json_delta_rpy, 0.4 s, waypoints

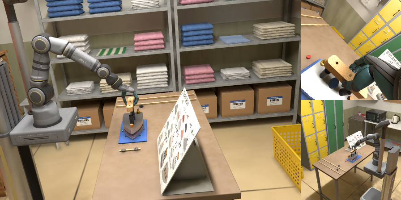R 506 6 162, 2 2 -100, 100 -3 2, 26, tips 12 19 104, 18 57 105, 3 58 105. Base. Camera 641 -1437 728, -2 93 -36, 100 -1 -9

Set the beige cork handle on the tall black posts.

{"arm": {"position": {"x": -0.1, "y": 0.0, "z": -1.2}, "grip": 0.14, "thumb": {"thumb_x": 4.0, "thumb_y": 25.0, "thumb_z": -8.0}, "index": {"index_x": -0.2, "index_y": -15.1, "index_z": -4.4}, "middle": {"middle_x": 0.5, "middle_y": -8.1, "middle_z": -2.8}}, "base": {"forward": 0.1, "left": 0.4, "turn_left": 0.0}}
